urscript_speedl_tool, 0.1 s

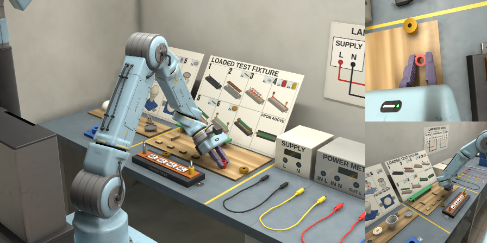R 117 708 1418, 56 68 -48, -65 0 -76, 19. Camera 736, 0 37 93, 100 1 0

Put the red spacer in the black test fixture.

speedl(in_tool([0.065, 0.000, -0.061, 0.00, 0.00, 0.00]), a=5)
rq_move(206)
